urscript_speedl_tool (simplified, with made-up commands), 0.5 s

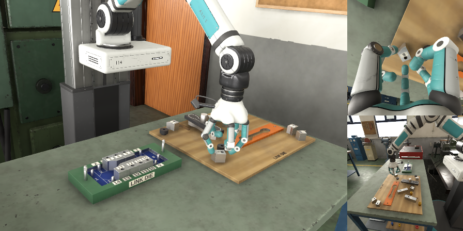R 170 404 798, 0 100 0, 96 0 29, 37, tips 0 -39 147, 26 -8 108, 13 18 147, -11 15 146, -25 -9 108. Base. Camera 457, 2 36 93, 100 -6 0

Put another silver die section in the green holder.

speedl(in_tool([0.001, 0.001, 0.030, 0.00, 0.00, 0.00]), a=5)
rq_move(195)
set_thumb([0.000, 0.000, 0.000])
set_index([0.000, 0.000, 0.000])
set_middle([0.000, 0.000, 0.000])
set_ring([0.000, 0.000, 0.000])
set_little([0.000, 0.000, 0.000])
set_base([0.000, 0.000, 0.000])
